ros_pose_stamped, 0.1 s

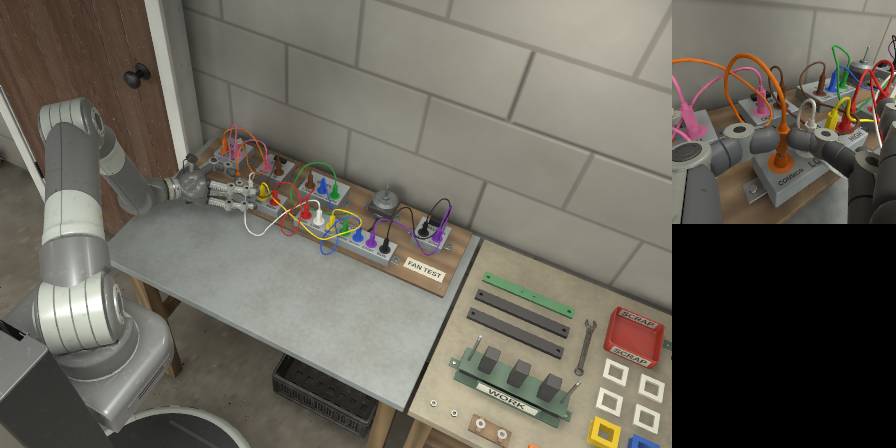R 718 154 86, 81 -56 -17, -57 -82 0, 5, tips 0 -16 158, 30 101 174, 0 12 160, -30 95 176. Base. Camera -219 -559 1289, 59 25 -77, 46 -89 6
pose: {position: {x: 0.7180, y: 0.1539, z: 0.0862}, orientation: {x: 0.731, y: -0.226, z: 0.615, w: 0.191}}
gripper: {position: 0.0052}
thumb: {thumb_x: 0.0000, thumb_y: -0.0163, thumb_z: 0.1578}
index: {index_x: 0.0303, index_y: 0.1012, index_z: 0.1738}
middle: {middle_x: 0.0000, middle_y: 0.0122, middle_z: 0.1603}
ring: {ring_x: -0.0303, ring_y: 0.0948, ring_z: 0.1760}
base: {forward: 0.0000, left: 0.0000, turn_left: 0.000}

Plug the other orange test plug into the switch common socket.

pose: {position: {x: 0.7157, y: 0.1557, z: 0.0831}, orientation: {x: 0.732, y: -0.226, z: 0.613, w: 0.191}}
gripper: {position: 0.0000}
thumb: {thumb_x: 0.0000, thumb_y: 0.0026, thumb_z: 0.1458}
index: {index_x: 0.0303, index_y: 0.1002, index_z: 0.1738}
middle: {middle_x: 0.0000, middle_y: -0.0178, middle_z: 0.1383}
ring: {ring_x: -0.0303, ring_y: 0.0963, ring_z: 0.1752}
